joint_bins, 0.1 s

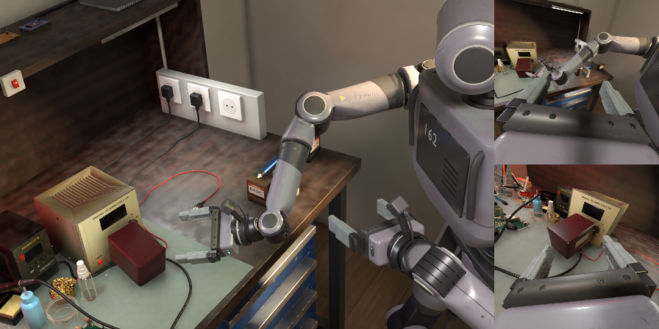R joints 87 1 -123 63 -163 73 95, 687 -103 98, 93 -31 -19, -21 -89 41, 94. L joints 19 58 -3 131 -63 50 -37, 369 150 283, 27 -95 -15, -96 -27 -5, 94. Torso joints 380. Camera 676 1004 1001, -11 -83 -55, -98 18 -8

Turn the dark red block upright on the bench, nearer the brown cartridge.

126 118 117 111 129 119 131 255 128 128 128 128 128 128 128 255 128
